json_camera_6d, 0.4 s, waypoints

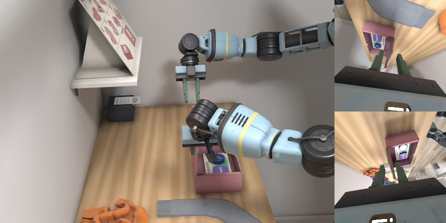R 92 -48 1736, 6 99 -16, 100 -6 0, 30. L 100 115 1404, 3 49 87, -100 5 1, 36. Base. Camera 1716, -5 -90 -44
{"right": {"position": [0.092, -0.048, 1.736], "rotation": [0.007, 0.159, 0.987, 0.998, -0.056, 0.002], "gripper": 0.030}, "left": {"position": [0.100, 0.115, 1.404], "rotation": [0.038, 0.872, -0.488, -0.999, 0.049, 0.010], "gripper": 0.036}, "base": [0.000, 0.000, 0.000]}

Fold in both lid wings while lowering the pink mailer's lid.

{"right": {"position": [0.089, 0.011, 1.730], "rotation": [-0.043, 0.158, 0.986, 0.999, 0.021, 0.040], "gripper": 0.030}, "left": {"position": [0.095, 0.145, 1.459], "rotation": [-0.036, 0.875, -0.483, -0.999, -0.040, 0.001], "gripper": 0.036}, "base": [0.000, 0.000, 0.000]}
